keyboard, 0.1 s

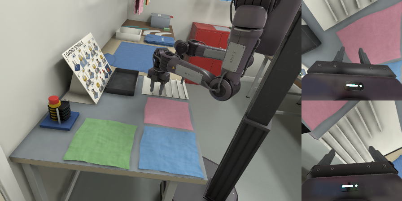R 213 519 1078, 0 100 0, -84 0 54, 110. L 95 518 892, 0 100 0, 85 0 -53, 44. Base. Camera 606, 7 55 84, 99 -12 0

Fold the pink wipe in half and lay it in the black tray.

B -7 -8 3.4
